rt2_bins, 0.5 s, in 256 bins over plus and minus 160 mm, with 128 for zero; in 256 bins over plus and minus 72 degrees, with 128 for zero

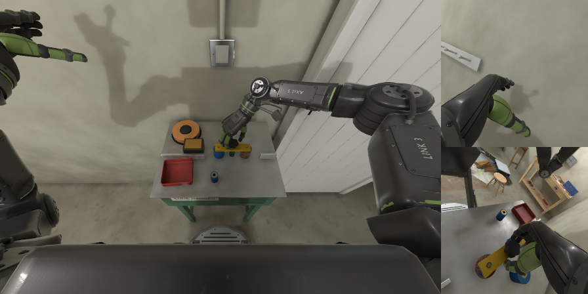R 457 -53 89, -1 -1 -100, -50 86 -1, 48, tips 15 15 124, 24 78 125, 6 79 125, -10 40 66, -21 39 60. L 461 346 443, 88 -38 -30, -48 -77 -43, 96, tips 15 12 123, 21 -106 124, 4 -106 125, -13 -107 122, -28 -104 102. Base. Head 0 54. Camera 96 1 562, 58 0 -81, 0 -100 0

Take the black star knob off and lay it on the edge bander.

0 127 129 129 128 128 104 126 128 128 128 128 128 128 128 128 128 128 128 128 128 128 128 128 128 128 128 128 128 0 128 128 128 128 128 128 128 128 128 128 128 128 128 128 128 128 128 128 128 128
